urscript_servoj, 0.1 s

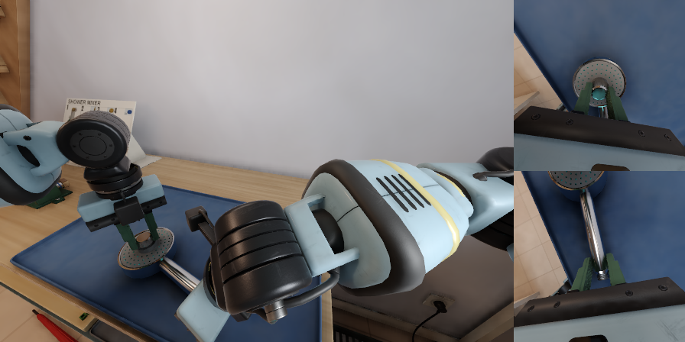R joints 138 14 -89 122 -101 70 -127, 405 80 28, 25 39 -88, 85 -52 1, 27. L joints 147 48 -96 110 106 -95 100, 494 229 62, 0 1 -100, 63 -78 -1, 26. Torso joints 241. Base. Camera 255 0 347, 88 0 -48, 0 -100 0
servoj([2.4130, 0.2452, -1.5610, 2.1235, -1.7715, 1.2202, -2.2143]) # right
rq_move(192) # right
servoj([2.5738, 0.8445, -1.6767, 1.9119, 1.8468, -1.6517, 1.7419]) # left
rq_move(194) # left
set_torso([0.241])
set_base([0.000, 0.000, 0.0000])

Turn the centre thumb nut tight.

servoj([2.4124, 0.2462, -1.5604, 2.1240, -1.7743, 1.2200, -2.2052]) # right
rq_move(255) # right
servoj([2.5344, 0.8456, -1.6265, 1.9114, 1.8301, -1.6802, 1.2595]) # left
rq_move(255) # left
set_base([0.000, 0.000, 0.0001])
